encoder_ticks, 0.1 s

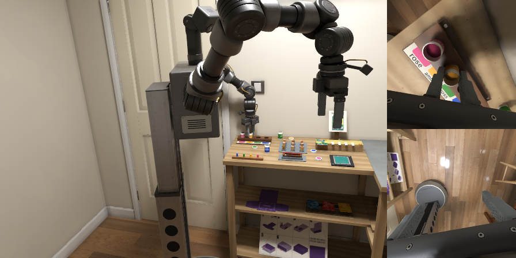R joints -20 137 25 105 -74 41 130, 440 -456 1334, 0 0 -100, 0 -100 0, 110. L joints 77 79 -116 87 -51 -1 -142, 346 626 898, 0 0 -100, 87 49 0, 27. Torso joints 884. Base. Camera 116 -1307 1611, -7 94 -32, 100 5 -8
1822,3607,2335,3238,1205,2516,3522,110,2920,2943,725,3041,1472,2036,435,27,884,0,0,2048

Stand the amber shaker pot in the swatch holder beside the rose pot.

1823,3607,2335,3238,1205,2516,3522,110,2920,2943,725,3041,1471,2036,435,39,884,0,0,2048
